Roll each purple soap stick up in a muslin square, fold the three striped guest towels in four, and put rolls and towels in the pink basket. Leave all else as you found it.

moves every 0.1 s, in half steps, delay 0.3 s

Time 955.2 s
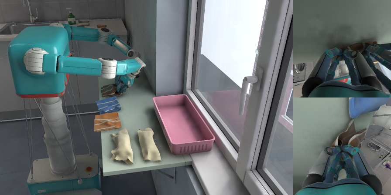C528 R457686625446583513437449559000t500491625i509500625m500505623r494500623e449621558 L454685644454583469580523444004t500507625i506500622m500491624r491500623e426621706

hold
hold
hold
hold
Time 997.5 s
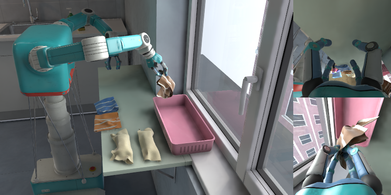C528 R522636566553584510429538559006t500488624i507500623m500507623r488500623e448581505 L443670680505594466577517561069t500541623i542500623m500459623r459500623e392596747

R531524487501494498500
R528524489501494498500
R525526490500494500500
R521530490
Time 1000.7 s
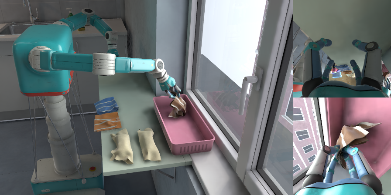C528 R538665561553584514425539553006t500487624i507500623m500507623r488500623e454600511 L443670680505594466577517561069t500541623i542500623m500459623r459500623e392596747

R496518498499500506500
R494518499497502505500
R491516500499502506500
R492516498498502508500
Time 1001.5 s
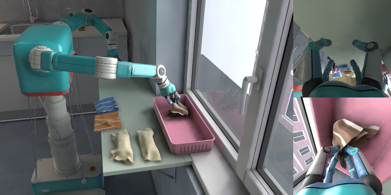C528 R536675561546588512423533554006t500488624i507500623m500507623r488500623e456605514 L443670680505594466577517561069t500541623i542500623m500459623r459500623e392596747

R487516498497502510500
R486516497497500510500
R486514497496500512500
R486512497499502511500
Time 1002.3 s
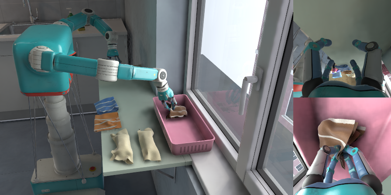C528 R530683560533594508419523554006t500488624i507500623m500507623r488500623e456608517 L443670680505594466577517561069t500541623i542500623m500459623r459500623e392596747

hold
hold
hold
R498496499499500502500t500528479i465500467m500465467r538500468
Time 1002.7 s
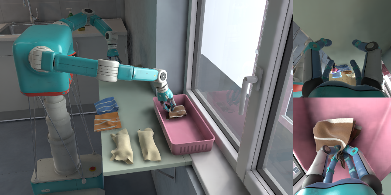C528 R529684560530595507419522554006t500488624i507500623m500507623r488500623e456609518 L443670680505594466577517561069t500541623i542500623m500459623r459500623e392596747

R498496499500500504500t500518487i476500479m500476480r527500480
Rt500498496i502500495m500502495r502500495
R496498500498502504500t500483500i522500500m500522500r483500500
R496496500498502504500t500480500i526500500m500526500r479500500
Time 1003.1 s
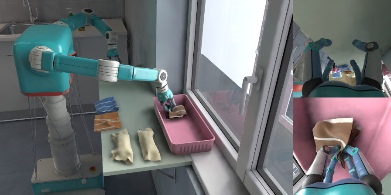C528 R529684560529596507418521554006t500488624i507500623m500507623r488500623e457609518 L443670680505594466577517561069t500541623i542500623m500459623r459500623e392596747

Rt500480501i527500501m500527501r478500500
R498496499501500503500t500492501i513500501m500513501r488500501
R496496498500500504500t500499500i504500500m500504500r497500500
R496496500498500504500i498500500m500498500r502500500
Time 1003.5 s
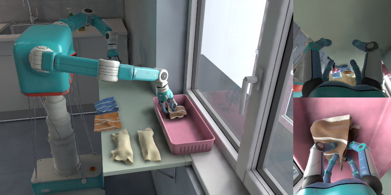C528 R529684560527596506419519555046t500469623i528500622m500529622r471500623e457609519 L443670680505594466577517561069t500541623i542500623m500459623r459500623e392596747

R497496501498500504500t500510497i485500496m500485496r516500496
Rt500517494i475500491m500475491r525500491
R496496500499500502500t500516494i477500491m500477491r523500491
R496496500498502504500t500493502i510500503m500509503r490500503
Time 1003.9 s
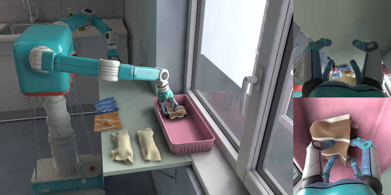C528 R528684560524597505418517555048t500469623i530500622m500531622r470500622e457609520 L443670680505594466577517561069t500541623i542500623m500459623r459500623e392596747

R496496498500502504500m500519507r481500507
Rt500486505i520500507m500522507r477500507
R498496499499500502500i510500503m500510503r490500503
R498496499498500504500t500499500m500502500r497500500
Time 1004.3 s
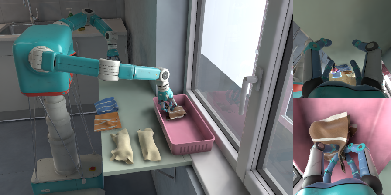C528 R528683560521598505418515555036t500473622i523500621m500523621r477500621e457610521 L443670680505594466577517561069t500541623i542500623m500459623r459500623e392596747

R497496501500500504500i501500500r501500500
hold
hold
R498492499
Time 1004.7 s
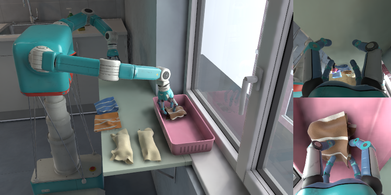C528 R528683560519598504418513555051t500468623i532500624m500533623r467500623e458610522 L443670680505594466577517561069t500541623i542500623m500459623r459500623e392596747

R496486500
R496480500e502484496
R498478499e501482498
R498476499
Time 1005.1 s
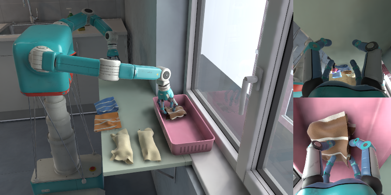C528 R527682560518598504418513555050t500469623i532500623m500532623r468500624e457609522 L443670680505594466577517561069t500541623i542500623m500459623r459500623e392596747

R496476498
R496476498
R496474500
R493470501499500497500
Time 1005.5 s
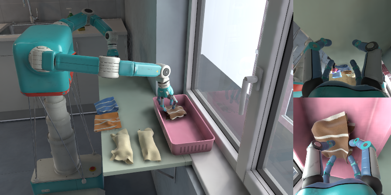C528 R527678560519598504418513555050t500469623i532500623m500532623r468500624e457606521 L443670680505594466577517561069t500541623i542500623m500459623r459500623e392596747

R493464501500502496500
R491460500501502494500
R491456500501502494500
R490454502502502492500
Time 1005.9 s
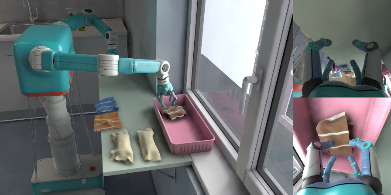C528 R526672560520598504418515556050t500469623i532500623m500532623r468500624e457602518 L443670680505594466577517561069t500541623i542500623m500459623r459500623e392596747

R488454501502502492500
R488454501502502492500
R490454502501502494500e491470487
R492464503502502496500e493474492
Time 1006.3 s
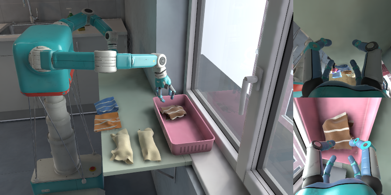C528 R524662560526596505420519557050t500469623i532500623m500532623r468500624e455596513 L443670680505594466577517561069t500541623i542500623m500459623r459500623e392596747

R495474502502502496500
R496486498
hold
hold
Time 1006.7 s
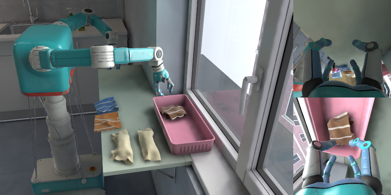C528 R523655561530595505422521558050t500469623i532500623m500532623r468500624e453591511 L443670680505594466577517561069t500541623i542500623m500459623r459500623e392596747

hold
B491500500
B476500500
B463500500
B455500500
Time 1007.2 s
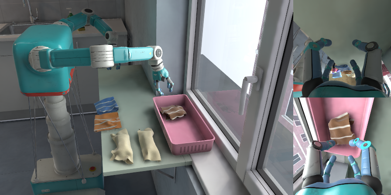C528 R523654560530595505422522559050t500469623i532500623m500532623r468500624e453590510 L443670680505594466577517561069t500541623i542500623m500459623r459500623e392596747

B452500500
B456500500
B466500500
B481500500
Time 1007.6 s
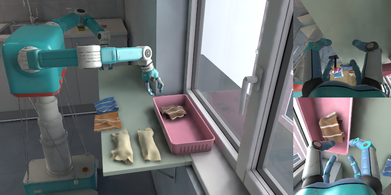C528 R505654558530595505422522558050t500469623i532500623m500532623r468500624e433590507 L425670678506594466577517561069t500541623i542500623m500459623r459500623e372596744

hold
hold
hold
hold
